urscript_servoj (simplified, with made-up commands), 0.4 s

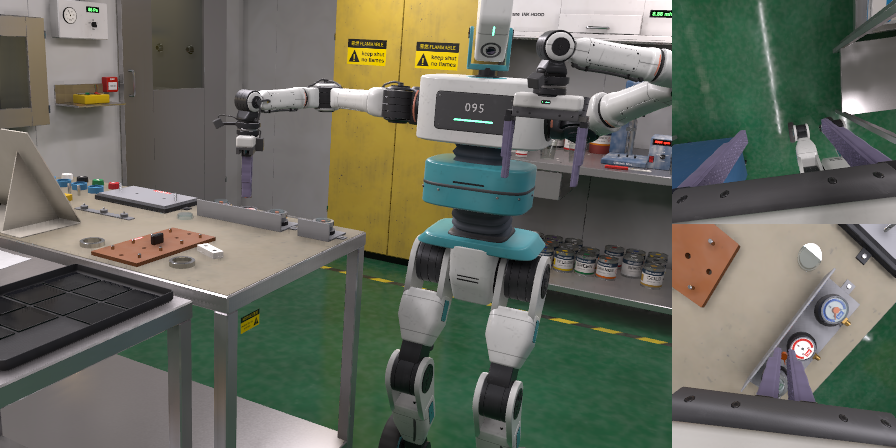R joints 93 115 -94 102 -92 88 50, 227 -619 92, 1 0 -100, -89 -46 -1, 11. L joints 125 51 -100 113 -63 98 -119, 382 219 272, 0 0 -100, 0 -100 0, 128. Torso joints 360. Base. Camera 1797 489 512, -86 -45 -25, -47 88 5
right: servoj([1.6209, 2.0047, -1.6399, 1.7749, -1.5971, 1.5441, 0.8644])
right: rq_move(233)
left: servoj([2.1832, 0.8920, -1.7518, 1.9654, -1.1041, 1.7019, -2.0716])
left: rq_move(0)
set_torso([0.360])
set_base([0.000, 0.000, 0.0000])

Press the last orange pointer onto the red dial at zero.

right: servoj([1.5879, 2.0821, -1.7103, 1.7513, -1.6063, 1.4451, 0.7386])
right: rq_move(255)
